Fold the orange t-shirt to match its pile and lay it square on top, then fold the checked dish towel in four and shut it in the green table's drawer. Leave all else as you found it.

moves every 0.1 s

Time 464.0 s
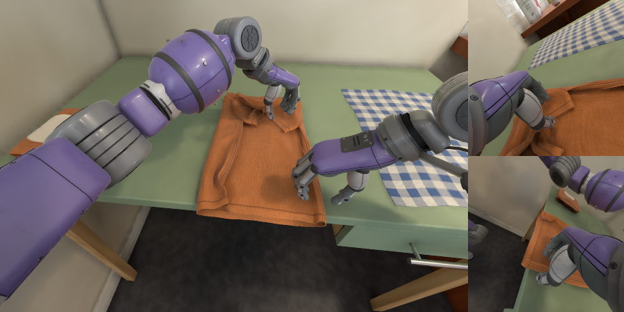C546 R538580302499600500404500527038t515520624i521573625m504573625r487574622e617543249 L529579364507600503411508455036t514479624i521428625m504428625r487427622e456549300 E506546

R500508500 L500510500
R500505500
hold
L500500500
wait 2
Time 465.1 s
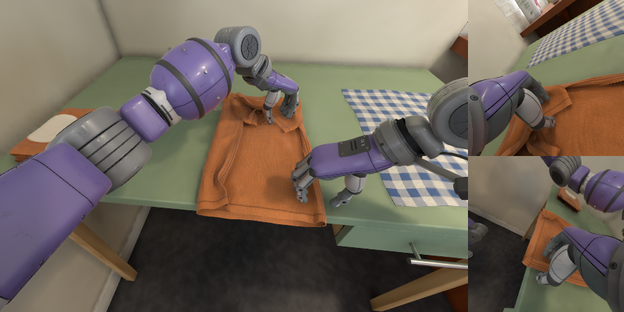C546 R538582302500600500404500526038t515520624i521573625m504573625r487574622e617544249 L529582364508600504411509455036t514479624i521428625m504428625r487427622e455551300 E506546

R500500500
L499501500
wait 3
Rt500501500i500499500m500499500r500499500 Lt501500500r500502500
Rt500504500 Lt501495500i500502500m500501500r500506500
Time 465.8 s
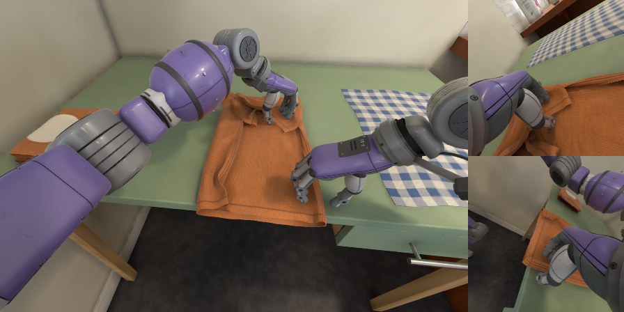C546 R538582302500600501404500526037t515521624i521573625m504573625r487574622e617544249 L529582364508600504411509455036t515479624i521428625m504428625r487427622e455551300 E506546

Rt500501500m500499500r500497500 L499500500t501491498i500504499m500503499
Rt500502500i500499500 Lt501486497i500507499m500504499
Rt500506499i500496500m500498500r500497500 L498500499t501488497i500507499m500504499r500502500
Rt500502500m500496500 Lm500503499r500502500
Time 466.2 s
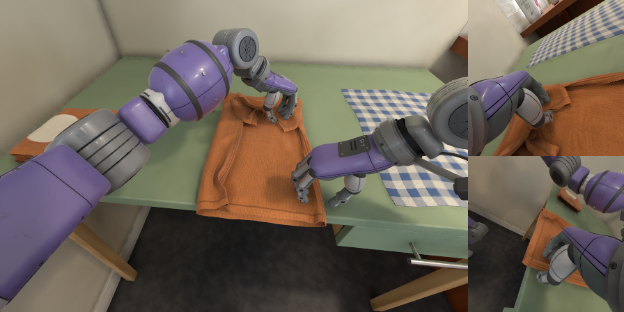C546 R538582302500600501404500526032t515524624i521571625m504572625r487571622e617544249 L529582364508600504411509455017t516466622i521435624m504432624r487433622e454552300 E506546

Rt500502500i500499500m500499500r500496500 L498500499t500495499i500504499m500504499r500503500
Rt500499500i500499500m500499500 L498500499m500503500r500503500
R499500500t500503500i500496500m500496500r500496500 L497500499t500497500i500503500m500503500r500503500
L498500499
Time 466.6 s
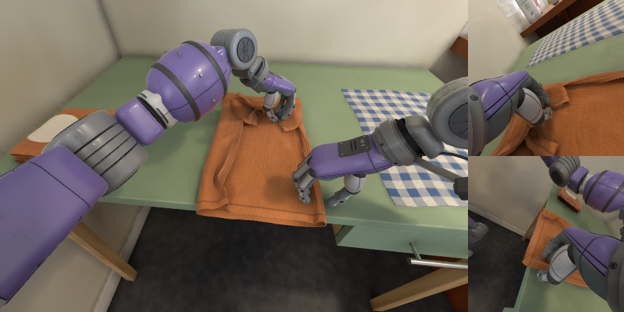C546 R538582302500600501404500526027t515526624i521568625m504569625r487566622e617544249 L528582364508600504411509455008t516461621i521439623m504436624r487437622e453552299 E506546

Ri500496500m500496500r500496500 L498500499t500497500i500502500m500503500r500503500
Rt500503500i500496500m500496500 L498500499i500503500m500503500r500503500
Ri500496500m500496500r500496500 L498500499t500497500
Rt500503500i500496500m500496500 L498499499t500497500i500503500m500503500r500503500
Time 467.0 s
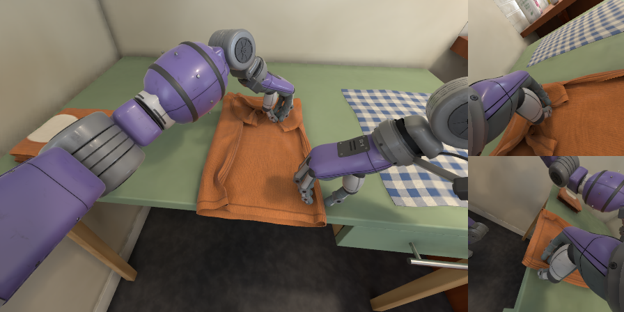C546 R538582302500600501404500526018t515530624i521562625m504563625r487562622e617544249 L527582363508600504411509455002t516458621i521442624m504439624r487440622e452553299 E506546

Rt500503500i500497500m500496500 Li500503499
Rt500503500 Lt500497499i500504499m500503500r500503500
Rm501500500r500496500 Lt500496499
Rt500507498i500495499m500498499r500494500 L500500500m500502500r500502500
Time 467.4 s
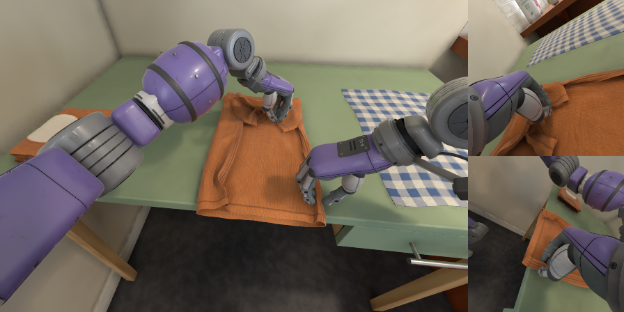C546 R538582302500600501404500526011t515533624i521559625m504560625r487560622e617544249 L527582363508600504411509455000t516457621i521443624m504442624r487443622e452553299 E506546

Rt501512497i499492498m500497499 Li499504499m500502500
Rt501511496i499493498m500496499 Lt500495499i499505499r500502500
Rt501508497i500495498r500498500 Lm500502500
Rm500498500r500498500 Lt501494498i500506499r500502500
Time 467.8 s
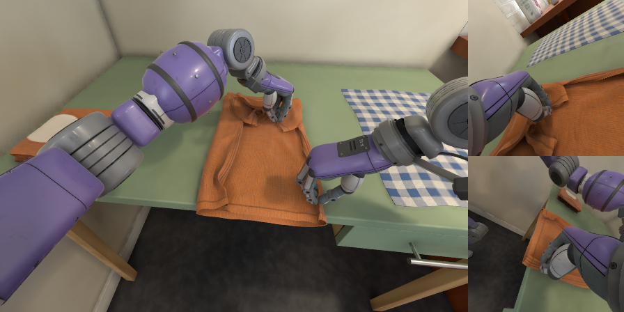C546 R538582302500600501404500526000t516541622i521555624m504556624r487554622e617544249 L527582363508600504411509455000t516457622i521443625m504444624r487446622e452553299 E506546

Li500507498m500502500r500502500
Lt501493498
Rt500506498m500499499 Lm500502499
Ri499494498r500499500 Lm500502499r500501500
Lt501492497i499507497
Rm500499500 Lr500501500
hold
Rt501507498 Li500508498
R500499500 L500499500
R500497500 L500497500
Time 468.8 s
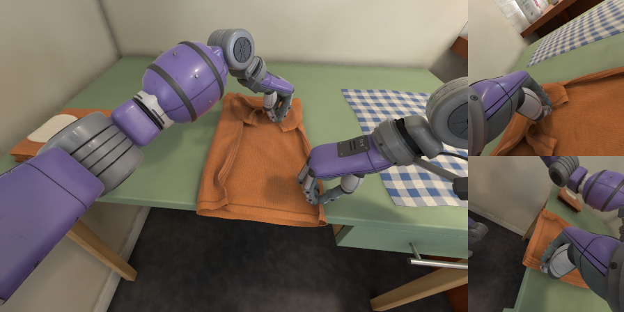C546 R538582302500600501404500526000t516542622i521555624m504554624r488552622e617544249 L527582363508600504411509455000t516456622i521444625m504445624r487448622e452553299 E506546

R499495500m500499500r500499500 L500494500m500503499r500501500
R499494500499500500500 L499491500
R498492500t501507498i500493498 L499488501
R497491501m500499500 L499487502500500501500
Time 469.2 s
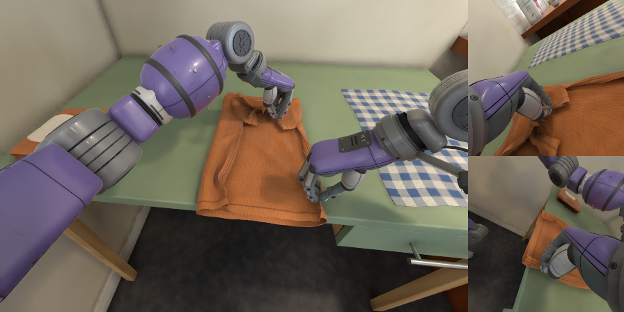C546 R538579302500600500404500526000t516542622i521555625m504554624r488551622e616543250 L526579363508600504411509455000t516456623i521444625m504446624r487449622e452551300 E506546

R496491501 L499488502
R495491501t501508497i499492497m500498499r500499500 L498488502
R494491500 L496489502499500501500
R492492500 L494490503499500502500
